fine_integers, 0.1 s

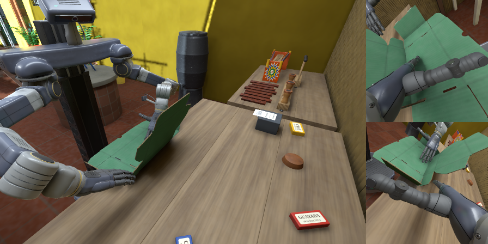R 556 -332 863, 0 -5 -100, 1 100 -5, 96, tips 122 1 31, 27 143 97, 4 153 102, -18 145 98, -38 124 85. L 426 69 783, -2 18 -98, -20 96 18, 96, tips 122 -1 31, 28 -149 89, 5 -159 95, -18 -146 97, -38 -123 85. Base. Camera 924 -470 1334, -45 71 -53, 84 54 1
55615,-33199,86294,-157,-31384,826,9600,12176,107,3111,2726,14349,9720,419,15303,10201,-1756,14479,9754,-3795,12356,8455,42586,6854,78315,3221,-31082,-2820,9600,12176,-55,3127,2845,-14914,8935,476,-15914,9452,-1781,-14580,9683,-3834,-12305,8464,0,0,0

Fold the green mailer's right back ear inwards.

58147,-30956,82340,1533,-31358,1666,9600,12173,95,3107,2725,14322,9743,418,15316,10186,-1758,14476,9759,-3793,12357,8452,42490,7285,77566,3216,-30776,-3788,9600,12175,-47,3136,2711,-14661,9269,136,-14546,11006,-1629,-13920,10386,-3840,-12305,8465,2,3,-1
